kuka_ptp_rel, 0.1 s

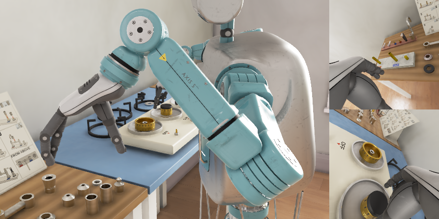R joints 98 129 -103 119 112 -49 -50, 258 -502 97, 0 0 -100, 89 46 0, 60, tips 15 -4 125, 15 98 126, 6 43 74. L joints 13 81 42 115 79 -105 29, 389 488 341, 0 0 -100, -97 -25 0, 96, tips 15 12 123, 21 -106 124, 4 -106 125. Torso joints 262. Base. Camera 250 1107 628, 1 -95 -33, -100 0 -2

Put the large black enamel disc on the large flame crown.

R: PTP_REL {A1 -0.52, A2 1.14, A3 1.24, A4 0.34, A5 -0.07, A6 -0.03, A7 1.60}
R: GRIP(60.0)
L: PTP_REL {A1 0.02, A2 -0.04, A3 0.05, A4 0.02, A5 -0.01, A6 -0.06, A7 -0.01}
